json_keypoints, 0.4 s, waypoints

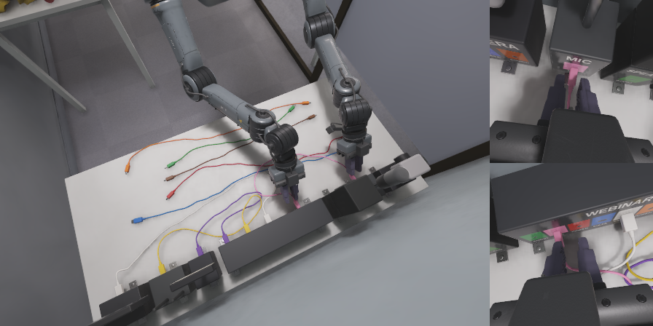R 746 -186 85, 63 -10 -77, -16 -99 0, 20. L 776 58 75, 64 -5 -77, -7 -100 1, 19. Base. Camera 790 -393 794, -29 18 -94, 50 86 2
{"right": {"points": [670.3, -173.5, 177.0, 749.3, -166.3, 84.8, 742.8, -205.4, 84.6]}, "left": {"points": [699.0, 64.9, 167.5, 774.1, 39.0, 75.4, 776.9, 77.7, 75.1]}, "base": [0.0, 0.0, 0.000]}

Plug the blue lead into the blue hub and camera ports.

{"right": {"points": [626.1, -270.5, 181.0, 699.3, -297.2, 86.9, 670.6, -333.9, 86.5]}, "left": {"points": [669.0, 49.5, 177.7, 748.2, 45.3, 84.0, 733.7, 95.0, 83.8]}, "base": [0.1, 0.0, 0.000]}
